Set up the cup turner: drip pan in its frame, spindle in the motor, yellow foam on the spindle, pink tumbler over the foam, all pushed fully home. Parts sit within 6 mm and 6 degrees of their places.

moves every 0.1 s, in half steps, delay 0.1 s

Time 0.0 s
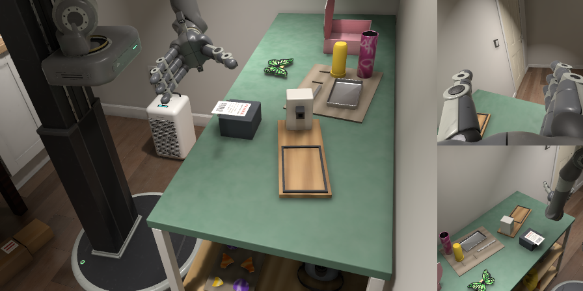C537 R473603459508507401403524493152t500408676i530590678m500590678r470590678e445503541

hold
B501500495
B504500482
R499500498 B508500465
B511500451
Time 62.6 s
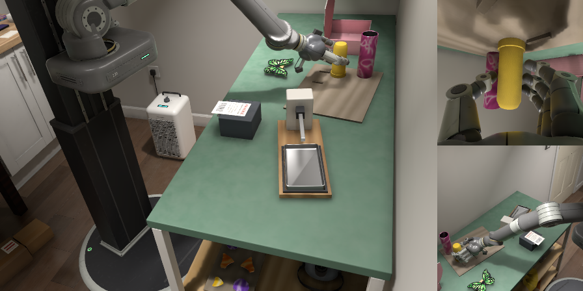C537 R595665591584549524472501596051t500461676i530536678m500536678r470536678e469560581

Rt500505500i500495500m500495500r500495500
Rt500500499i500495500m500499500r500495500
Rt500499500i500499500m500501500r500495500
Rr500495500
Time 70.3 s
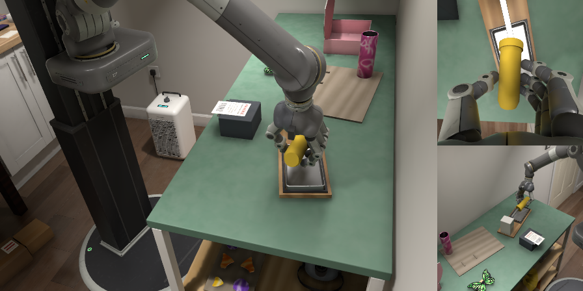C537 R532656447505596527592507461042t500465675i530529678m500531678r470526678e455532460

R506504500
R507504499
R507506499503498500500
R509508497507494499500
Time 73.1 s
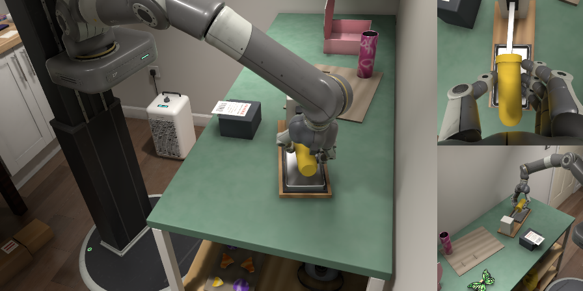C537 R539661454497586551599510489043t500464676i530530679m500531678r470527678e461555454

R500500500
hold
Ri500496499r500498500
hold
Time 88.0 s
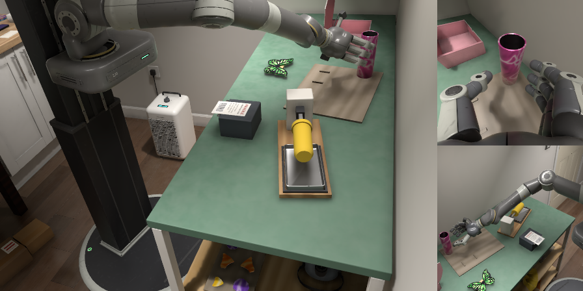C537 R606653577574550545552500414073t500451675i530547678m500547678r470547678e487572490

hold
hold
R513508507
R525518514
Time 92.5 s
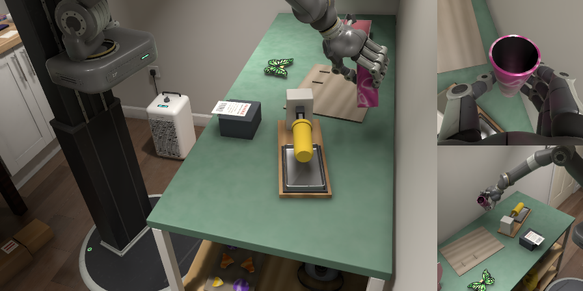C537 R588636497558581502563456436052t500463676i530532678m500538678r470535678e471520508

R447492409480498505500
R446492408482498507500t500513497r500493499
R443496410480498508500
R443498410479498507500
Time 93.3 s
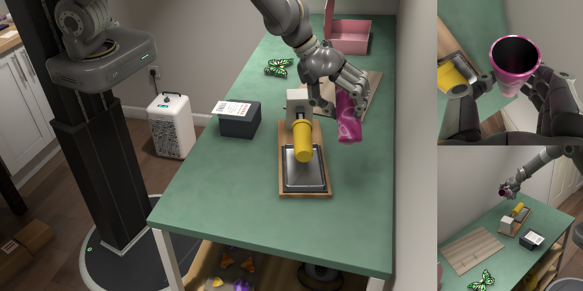C537 R563635456552583479570445454052t500463676i530532678m500538678r470535678e461511501

R436512420479498507500
R433520420477498508500
R433526426474498508500
R433538431472498508500
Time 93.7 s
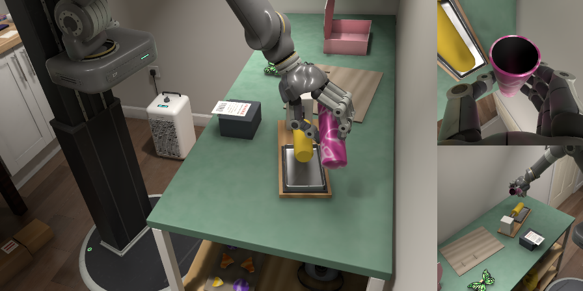C537 R548639438548581466573442465052t500463676i530532677m500538678r470535678e459510499

R438552440470498510500
R447570454469498508500
R459580473469498508500
R475572491473498507500
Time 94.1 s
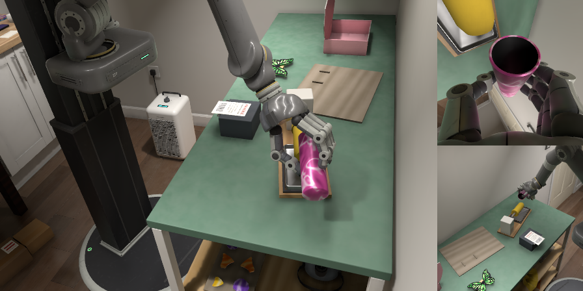C537 R535652425544575450578441480052t500463676i530532677m500538678r470535678e467517502

R490558504480498505500e555568553
R497532506489500503500e531542534
R500510503e513516519
Re504504507
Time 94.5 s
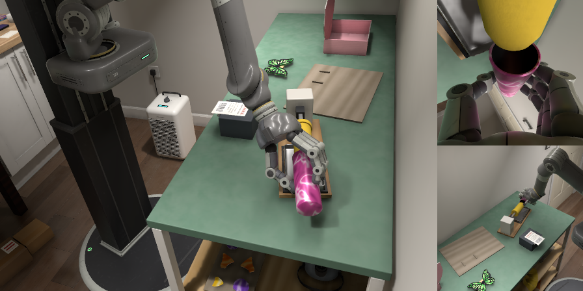C537 R533662425542570442580441488052t500463676i530532677m500538678r470535678e478530511

R500500503499500501500
hold
hold
R500500506493504501500
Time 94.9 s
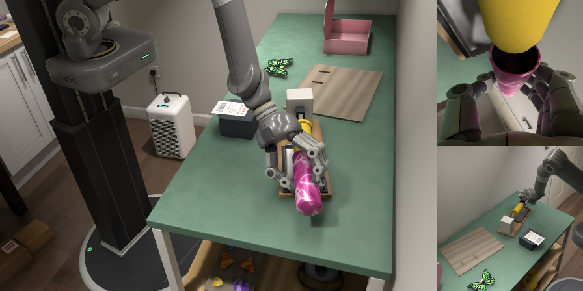C537 R533662426542569442580442488052t500463676i530532677m500538678r470535678e479531513

R501502513487506504500
R504500524489504506500
R503498525491502503500
R501498527
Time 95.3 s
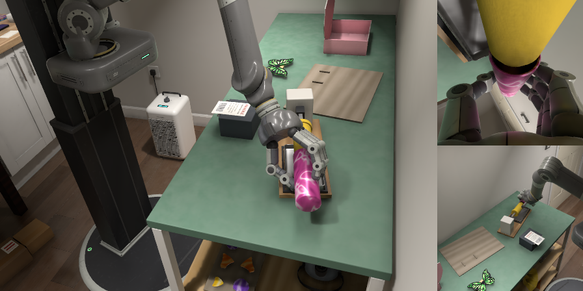C537 R534662429539566436581443490052t500463676i530532677m500538678r470535678e482536524

R502500534
R508498545
R508498554
R507498558
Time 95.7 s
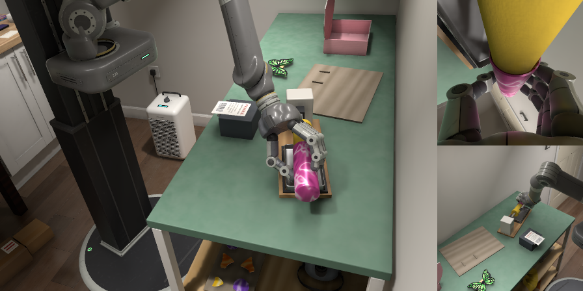C537 R535662437539566435581443490052t500463676i530532677m500538678r470535678e482538534

R508498557
R509498558500498500500
R507498555
R504498544
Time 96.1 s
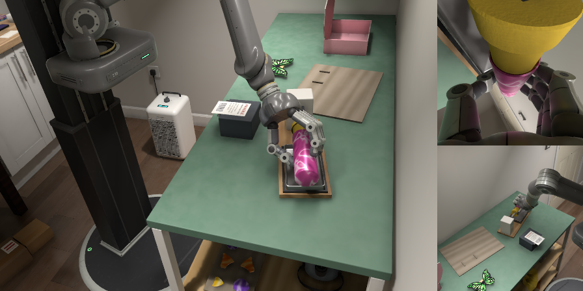C537 R537661450539566436581443491052t500463676i530532677m500538678r470535678e479539548

R504498533
R504498524
R503498517
hold
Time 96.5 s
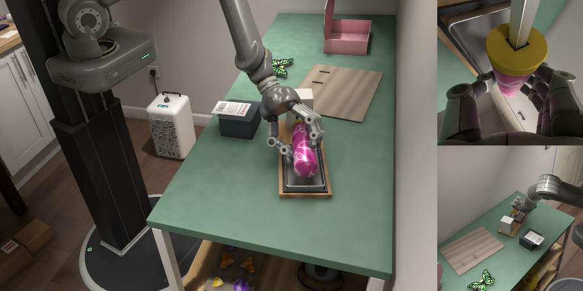C537 R537661457539566436581443491052t500463676i530532677m500538678r470535678e477541556

hold
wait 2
Rt500507499i500499500m500494499r500497500
Rt500501500i500499500m500499500r500499500
Rt500498500i500502500m500501500r500502500
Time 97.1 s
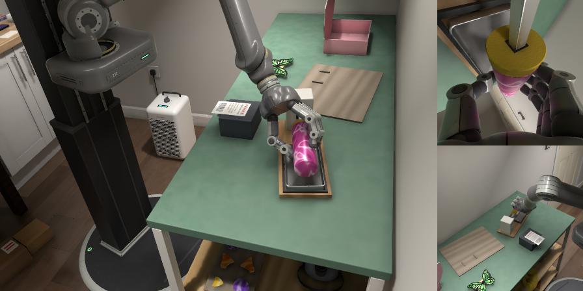C537 R537661457539566435581443491053t500462676i530532678m500538679r470535678e477542558

Rt500497500i500503500m500503500r500503500
Rt500497500i500504500m500504500r500505500
Rt500493500i500510500m500508500r500509500
Rt500488500i500513500m500509500r500511500
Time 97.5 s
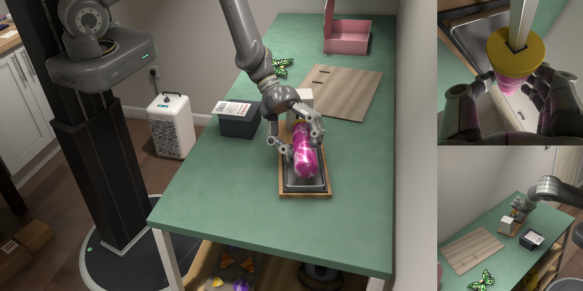C537 R538661458539566435581443491059t500459676i530536678m500541679r470538678e476542558

Rt500491500m500506499
hold
hold
R496494507
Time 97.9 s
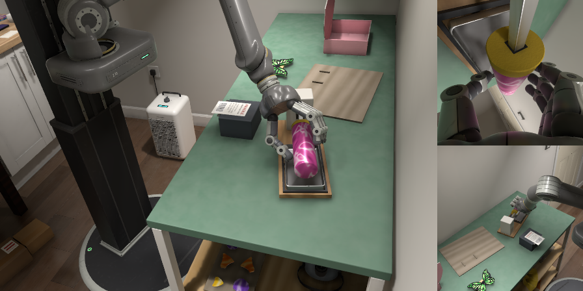C537 R538661458539566435581443491075t500450676i530548678m500548678r470548678e476541558

R489484517
R484474527
R481468530
R481462530
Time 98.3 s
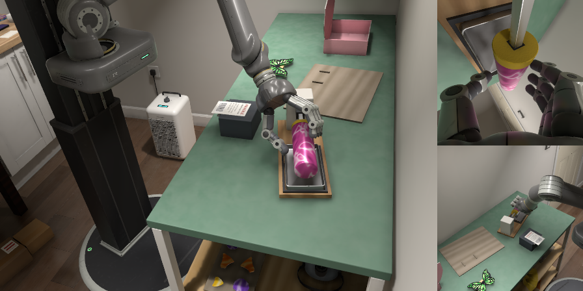C537 R535657462539566436581443491076t500449676i530548678m500548678r470548678e473539561

R480458531
R480450531
R480444531
R483442531
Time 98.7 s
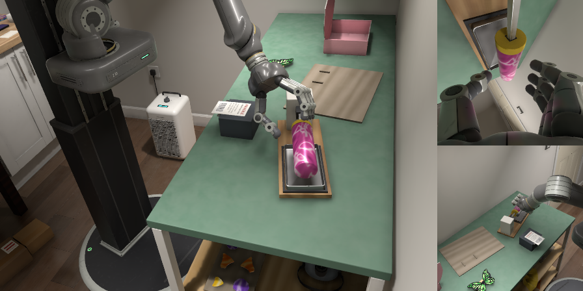C537 R531647469539566436581442491076t500449676i530548678m500548678r470548678e465532569

R483442531
R483446528
R486454522
R491468514
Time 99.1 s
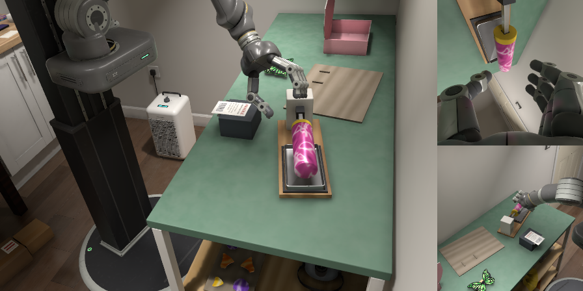C537 R527634476539566436581443491076t500449676i530548678m500548678r470548678e453527579

R497486506
hold
hold
R500500500
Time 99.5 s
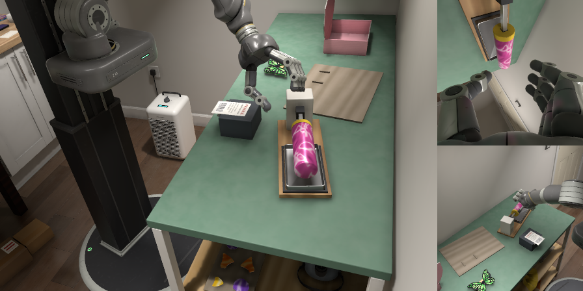C537 R526632477539566436581443491076t500449676i530548678m500548678r470548678e448526582

hold
hold
hold
hold
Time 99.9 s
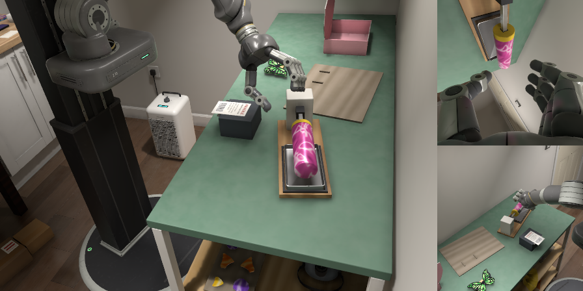C537 R526632477539566435581443491076t500449676i530548678m500548678r470548678e448527583

hold
hold
hold
hold
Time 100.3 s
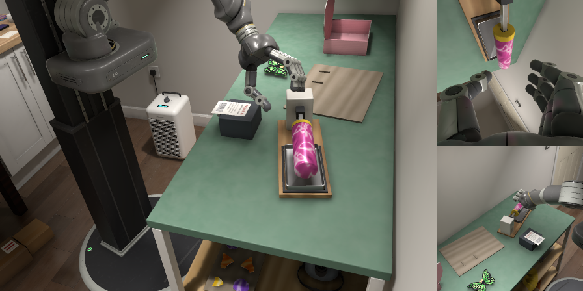C537 R526632477539566435581443491076t500449676i530548678m500548678r470548678e448527583

done
